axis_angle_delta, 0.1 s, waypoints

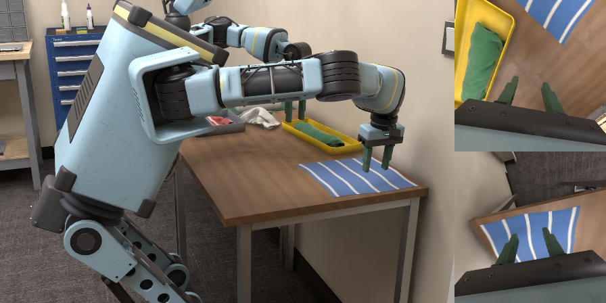R 618 -190 851, -1 12 -99, -100 0 1, 49. L 542 172 900, -3 -4 -100, -93 -36 4, 48. Base. Camera -175 -1351 1381, 28 90 -34, 95 -31 -1

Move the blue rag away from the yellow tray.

right position: 0.2 0.1 -0.7; rotation: -0.82 -0.57 0.00 0.5; gripper: 5.2
left position: 2.2 -4.3 -0.7; rotation: -0.20 -0.14 -0.97 8.2; gripper: 5.2
base: 0.0 0.0 0.0
